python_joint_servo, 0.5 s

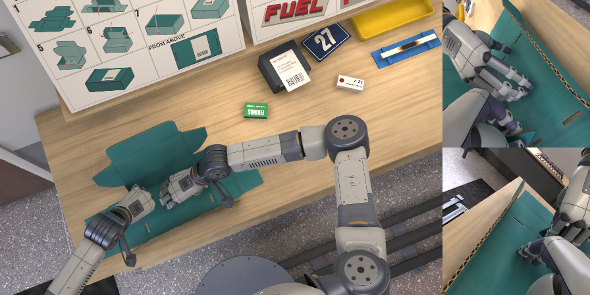R joints 61 34 -94 99 79 -38 -29, 436 -9 15, 2 4 -100, 4 100 4, 96, tips 14 -14 121, 21 106 124, 4 106 125, -13 107 122, -28 104 102. L joints 45 48 -72 110 56 -49 -35, 477 119 39, 35 13 -93, -5 99 12, 0, tips 14 -39 123, 19 -52 126, 4 -51 124, -13 -50 121, -28 -49 109. Torso joints 793. Base. Camera 220 -25 1332, 22 -11 -97, -48 -87 -1
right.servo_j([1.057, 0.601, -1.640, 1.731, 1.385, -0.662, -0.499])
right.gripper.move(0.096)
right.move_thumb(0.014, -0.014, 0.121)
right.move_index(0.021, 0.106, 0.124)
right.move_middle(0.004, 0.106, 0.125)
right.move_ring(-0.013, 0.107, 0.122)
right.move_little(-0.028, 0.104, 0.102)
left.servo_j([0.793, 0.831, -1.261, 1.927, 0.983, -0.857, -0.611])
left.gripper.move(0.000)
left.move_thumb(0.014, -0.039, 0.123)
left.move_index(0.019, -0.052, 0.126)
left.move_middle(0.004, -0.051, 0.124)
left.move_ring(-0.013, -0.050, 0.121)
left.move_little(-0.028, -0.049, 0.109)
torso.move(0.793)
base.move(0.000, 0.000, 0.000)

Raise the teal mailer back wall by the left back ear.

right.servo_j([1.045, 0.585, -1.654, 1.688, 1.386, -0.672, -0.501])
right.gripper.move(0.090)
right.move_thumb(0.019, -0.009, 0.122)
right.move_middle(0.003, 0.086, 0.127)
left.servo_j([0.777, 0.814, -1.274, 1.872, 0.991, -0.831, -0.641])
left.move_thumb(0.020, -0.065, 0.111)
left.move_index(0.020, -0.033, 0.117)
left.move_middle(0.004, -0.048, 0.123)
left.move_ring(-0.012, -0.046, 0.120)
torso.move(0.792)
